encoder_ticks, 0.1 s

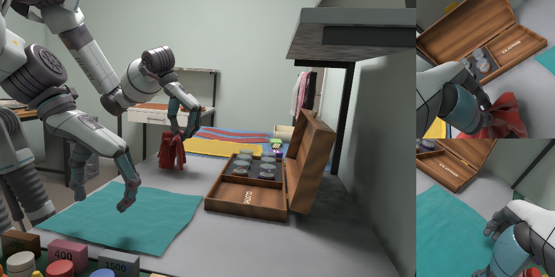R joints 87 79 -120 135 10 -59 97, 433 -330 855, 0 0 -100, 99 -15 0, 75, tips 21 11 153, 30 105 155, 6 106 155. L joints 32 31 -39 126 19 -92 40, 528 72 900, -10 1 -100, -98 19 10, 0, tips 22 -48 152, 30 -69 154, 6 -67 154. Torso joints 541. Camera 648 -844 1096, -3 98 -22, 100 5 6
3043,2944,679,3587,2160,1372,3150,75,21,11,153,30,105,155,6,106,155,2412,2398,1601,3487,2264,999,2500,0,22,-48,152,30,-69,154,6,-67,154,541

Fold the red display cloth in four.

3043,2944,679,3587,2160,1372,3150,75,22,11,153,30,105,155,6,106,155,2391,2403,1594,3486,2215,1054,2508,0,22,-57,149,30,-62,152,6,-64,152,541
